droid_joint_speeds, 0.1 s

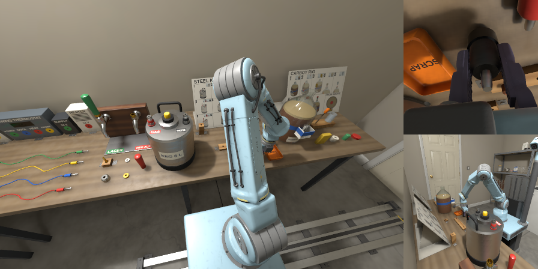R joints -11 39 -58 129 41 48 91, 379 -212 41, 0 0 -100, 17 98 0, 26. Torso joints 396. Camera 18 169 634, 67 -13 -73, -19 -98 0

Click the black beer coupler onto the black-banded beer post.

[-0.61, -0.24, -0.39, -0.18, -0.62, 0.38, 0.51, 1.00, 0.000]
